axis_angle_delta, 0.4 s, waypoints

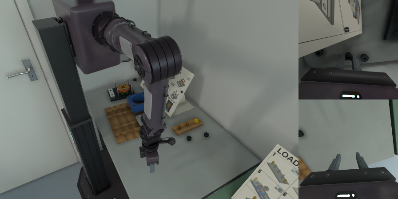R 66 -425 835, 0 0 -100, -41 -91 0, 48. L 483 304 784, 1 0 -100, -95 32 -1, 21. Base. Camera -214 -849 1590, 43 66 -61, 83 -56 -2

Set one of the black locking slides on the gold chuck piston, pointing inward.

right position: 0.0 0.0 0.0
left position: -2.7 -0.7 7.3; rotation: -0.04 0.07 1.00 6.7; gripper: 0.0
base: 0.0 0.0 0.0
